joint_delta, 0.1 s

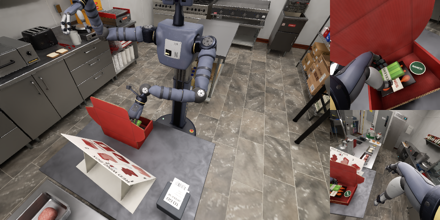R joints 85 59 -25 97 76 -101 36, 520 -360 562, 23 29 -93, 97 -8 21, 96, tips 15 -12 123, 21 106 124, 4 106 125, -13 107 122, -28 104 102. L joints 56 16 -67 88 25 -74 73, 610 -18 123, 5 -22 -97, -100 -7 -3, 45, tips 15 -13 124, 21 -73 125, 4 -73 125, -13 -73 122, -28 -72 109. Torso joints 822. Base. Camera 1053 475 845, -62 -35 -70, -50 87 0

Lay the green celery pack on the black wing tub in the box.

Rt500500500i500500500 L496500499497498507499485t500481497i500509498m500505498r500502499l500501500
